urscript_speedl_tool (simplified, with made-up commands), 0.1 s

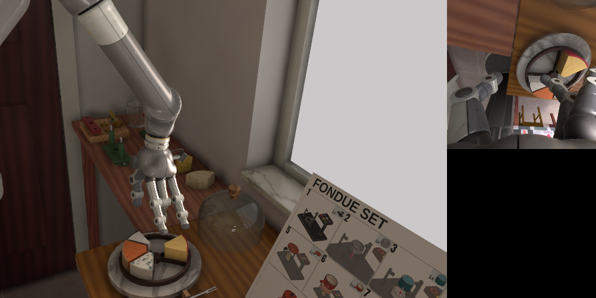R -150 598 857, -10 99 -14, 65 -4 -76, 78, tips 0 -52 176, 30 124 157, 0 50 178, -30 120 161. Camera 1591, 4 43 90, 100 -8 0

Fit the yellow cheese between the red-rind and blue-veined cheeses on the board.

speedl(in_tool([0.126, -0.115, -0.022, -0.20, 0.07, -1.54]), a=5)
rq_move(123)
set_thumb([0.000, 0.000, 0.000])
set_index([0.000, 0.000, 0.000])
set_middle([0.000, 0.000, 0.000])
set_ring([0.000, 0.000, 0.000])
